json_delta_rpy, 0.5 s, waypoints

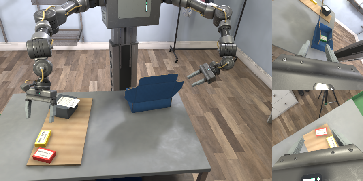R 701 -596 235, 42 -24 -88, -51 -86 -1, 98. L 570 209 200, -18 -85 -49, -96 5 26, 52. Base. Camera 1484 -458 876, -77 28 -57, 32 95 4

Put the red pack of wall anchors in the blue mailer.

{"right": {"position": {"x": 15.1, "y": -17.7, "z": 4.0}, "rotation": {"roll": -0.6, "pitch": -0.2, "yaw": -0.9}}, "left": {"position": {"x": 0.0, "y": 0.5, "z": 0.0}, "rotation": {"roll": -0.1, "pitch": 0.0, "yaw": 0.0}}, "base": {"forward": -0.1, "left": 0.0, "turn_left": 0.0}}
